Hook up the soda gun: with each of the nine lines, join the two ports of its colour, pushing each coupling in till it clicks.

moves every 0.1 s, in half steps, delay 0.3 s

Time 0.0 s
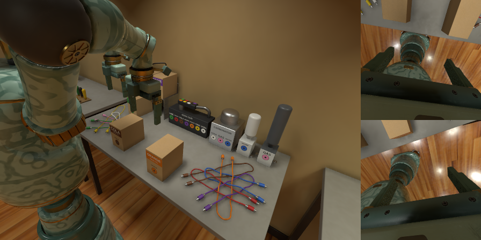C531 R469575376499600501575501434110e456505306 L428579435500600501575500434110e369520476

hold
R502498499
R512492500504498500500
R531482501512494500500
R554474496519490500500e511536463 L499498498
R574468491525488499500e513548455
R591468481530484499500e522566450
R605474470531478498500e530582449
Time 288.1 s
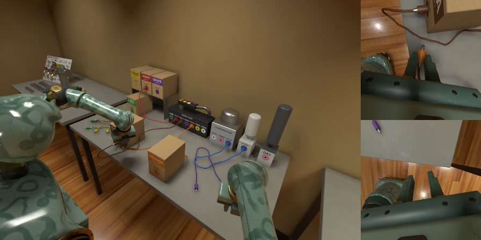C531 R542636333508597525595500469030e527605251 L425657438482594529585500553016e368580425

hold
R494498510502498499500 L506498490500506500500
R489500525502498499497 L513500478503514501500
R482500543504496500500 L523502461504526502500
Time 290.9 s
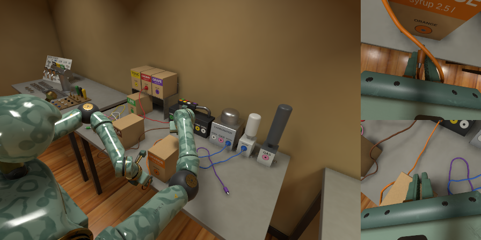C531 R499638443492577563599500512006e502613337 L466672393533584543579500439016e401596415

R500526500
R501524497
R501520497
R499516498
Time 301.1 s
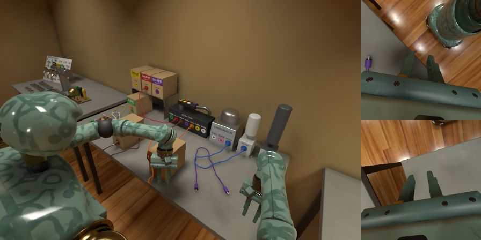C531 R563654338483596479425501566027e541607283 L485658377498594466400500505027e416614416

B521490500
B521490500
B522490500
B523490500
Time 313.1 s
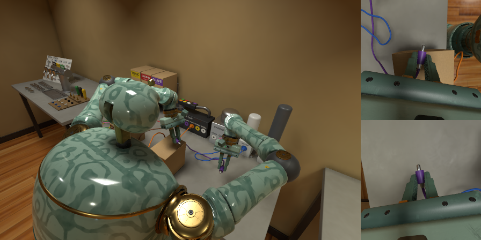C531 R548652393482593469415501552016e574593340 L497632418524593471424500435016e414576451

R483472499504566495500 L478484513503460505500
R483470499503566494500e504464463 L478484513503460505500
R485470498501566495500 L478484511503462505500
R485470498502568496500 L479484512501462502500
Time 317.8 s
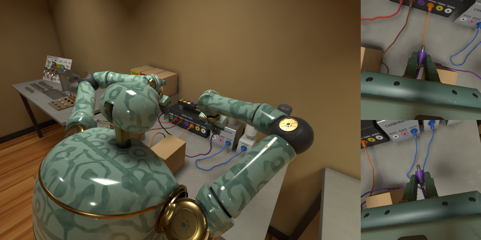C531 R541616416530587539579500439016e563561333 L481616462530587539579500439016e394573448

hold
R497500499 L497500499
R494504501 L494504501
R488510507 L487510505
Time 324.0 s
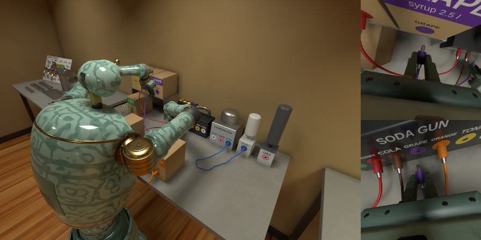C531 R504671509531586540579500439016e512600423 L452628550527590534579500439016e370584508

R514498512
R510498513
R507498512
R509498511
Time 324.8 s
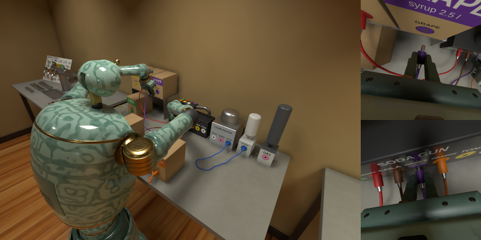C531 R510671514531586541579500439016e510603424 L452628550527590534579500439016e370584508

hold
R507498508
R511498514502498499500
R513496518
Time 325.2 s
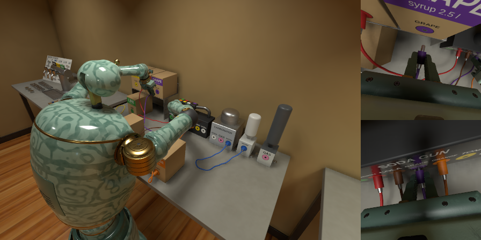C531 R510671515531586540579500438016e510603424 L452628550527590534579500439016e370584508

R517498520
R517498520
hold
hold
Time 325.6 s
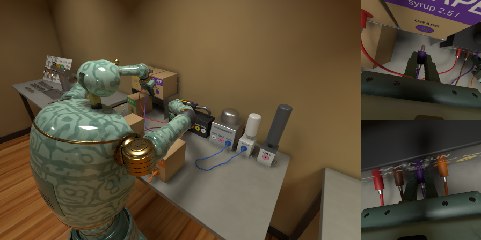C531 R511671515531587539579500439016e508604425 L452628549527590534579500439016e370584508

hold
R506498506
R499498498e507484496
R498498497e505486497
hold
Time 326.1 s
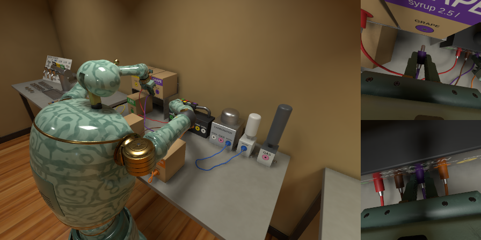C531 R512671516531587540579500439016e508605426 L452628549527590534579500439016e370584508

hold
hold
L504496511
L512494523501502502500
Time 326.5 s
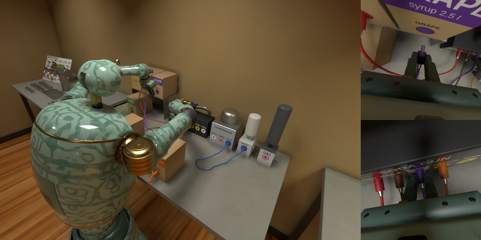C531 R511671516531586541579500439016e509603425 L452628550527590534579500439016e370584508

L513496522
L512498516
L509496511
L508496509
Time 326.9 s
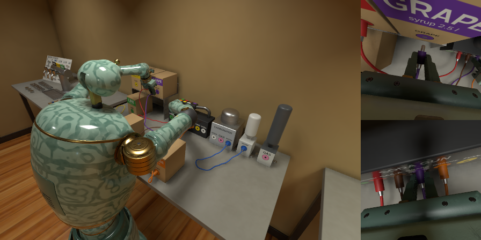C531 R511671516531586541579500439016e509603425 L454628553526590534579500438016e372584508

L507498512
L510498513
hold
hold
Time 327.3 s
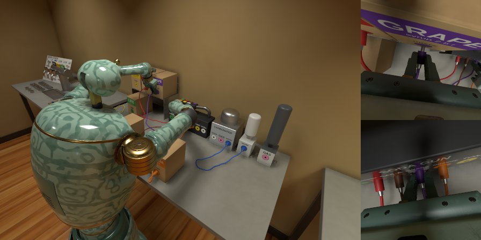C531 R511671516531586541579500439016e509603425 L456627557526590534579501438016e376585508

hold
L507500508
L513500513
L516500519
L516500519
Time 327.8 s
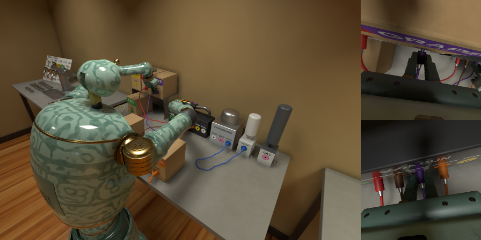C531 R511671516531585541579500439016e509603425 L457627558526591534579501438016e378585508

L514498515
L511498514
hold
hold
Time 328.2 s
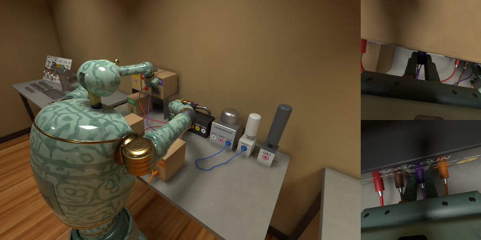C531 R511671516532585542579500439016e509604425 L458627559525591532579500438016e382586507

L503498505
L498498497e480492502
L499498494e482494501
L499498494e494496501
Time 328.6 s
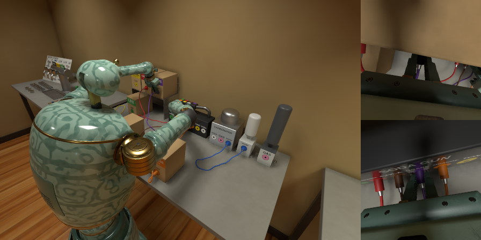C531 R511671516532585542579500439016e509604425 L458627559524592532579501438016e383586507

hold
hold
hold
L498496497
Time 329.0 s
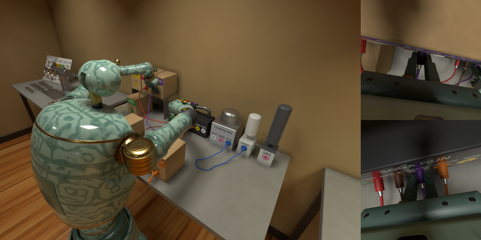C531 R511671516531585541579500439016e509603425 L458628559526590534579501438016e380585508

L498496497500500500500
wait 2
R498498497500500500512 L498498497500500500512
hold
L497498495
hold
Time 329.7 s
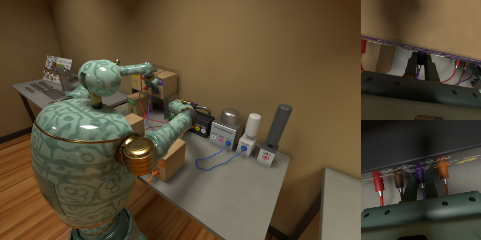C531 R511671516531585541579500439016e509603425 L458628559526590534579501438019e380584508

R498498501
R497498499
R498496497 L498496497
R497490495 L495492491
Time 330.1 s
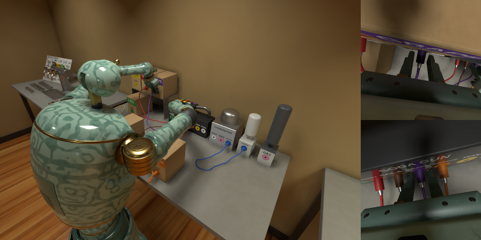C531 R511671516531586541579500439028e509603425 L458628559526590534579501438028e380584508

R494482490 L488488484
R487472482 L479482473
R479462473498500501500 L471476459
R470454462493500504500 L464476443497504499500
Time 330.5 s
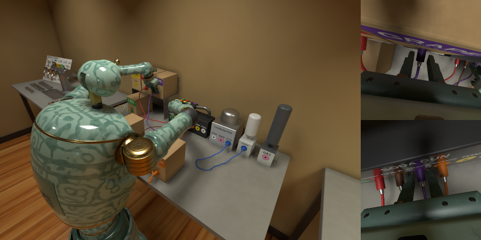C531 R511670515531586541579500439028e509602425 L457627558526590534579501438028e379584508

R464450454490498506500 L461480430496512500500
R462450448488490507500 L465490418495520503500
R467454445486478508500 L473502407495530503500
R478462450486464508500 L481514402495540503500
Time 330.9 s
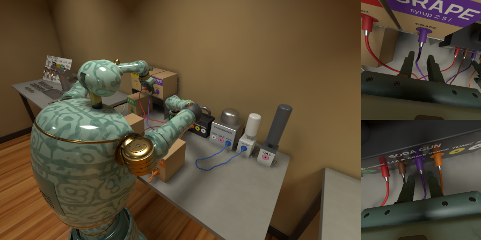C531 R506661509530587539580500440028e513595422 L451622548527590533577500437028e369581507

R485468455486452508500 L487520399494546506500
R492474458485442506500 L490524397494550506500e475506496
R497478460486436504500 L492524400494548506500
R500478461488434503500 L490522413496542505500
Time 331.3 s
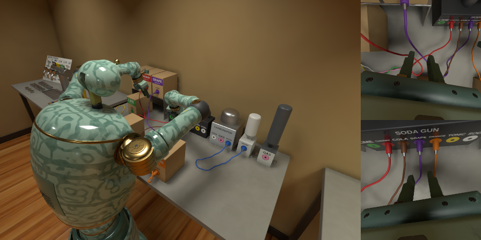C531 R500652498517592536590499457028e519588414 L445624528532592524559500419028e357582506

R501476462487434501500 L491518431498534504500
R500476461488436500500 L495512452498522504500
R500476461490436499500 L497506472497514502500
R503476461493434500500e514502480 L499502487
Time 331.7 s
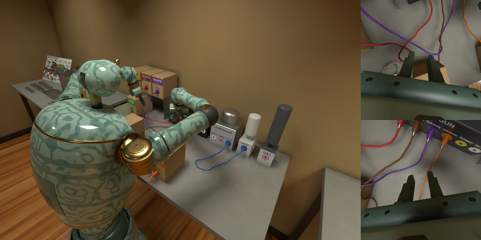C531 R499647489499595531600499504028e527589406 L443629508534593511530500405028e353583506

R503476461496432500500 L498500497500502500500
R502476460497434499500
R502476460497436499503
R503476461498434501500
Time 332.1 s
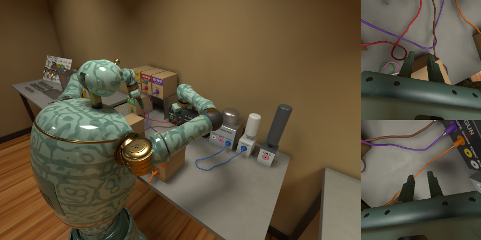C531 R500641481487597522586500552028e531591400 L442630503534594507521499402028e352584506

R504476463498438501500
R504480467498446501500
R504484475500458500500
R500488481500472500500
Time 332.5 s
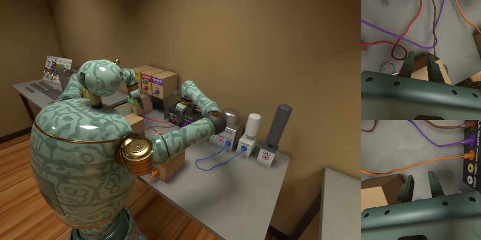C531 R500636472478597513550500586031e534592396 L442630503534594507521500402028e352584506

R500492488500484500500
R500496496500492500500
hold
hold
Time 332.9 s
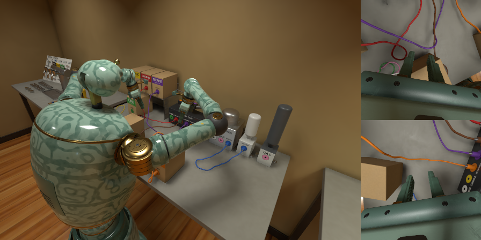C531 R501633467475597506524500597031e535592395 L442630503534594507521500402028e352584506

hold
hold
L502498499
hold
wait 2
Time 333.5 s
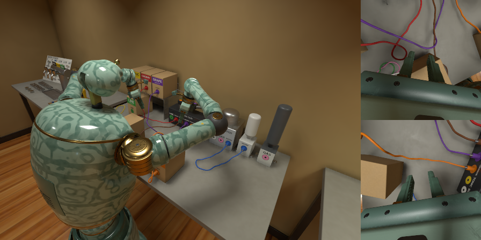C531 R501633467475597506522500598031e535592395 L442630503534594507521500402028e352584506

B500501499
B499505499
B498511500
B497518500
B495524500
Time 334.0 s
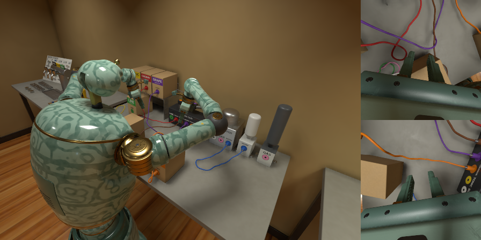C531 R501633467475597506522500597031e535592395 L442630503534594507521500402028e353584506

B494530499
B493535499
B492540499
B491545499
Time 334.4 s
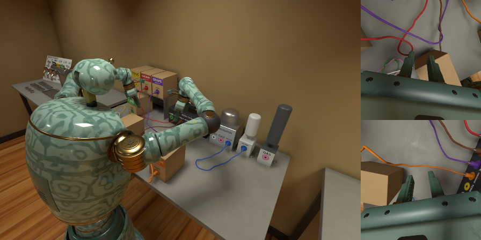C531 R493633471475597506522500597031e528592398 L434630507533594507521500402028e346584510

B491548499
B490552499
B489554499
B489556499
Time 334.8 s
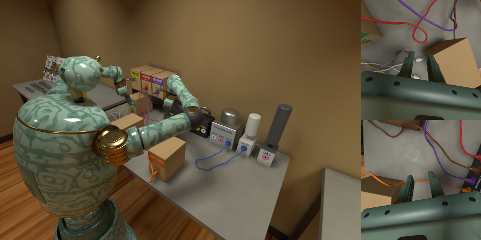C531 R477633479475597506523500597031e513592405 L418630515534594507521500402028e331584517

B489557499
B489557499
B488556499
B489555499
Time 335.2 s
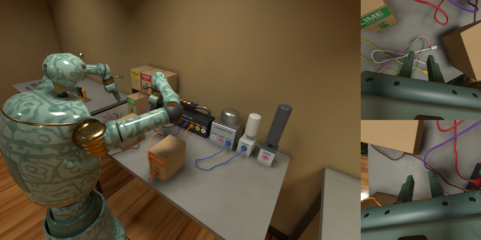C531 R455633489475597506523500597031e491592416 L396630526534594507520500402028e309584528

B490553499
B490550499
B490547500
B491542500
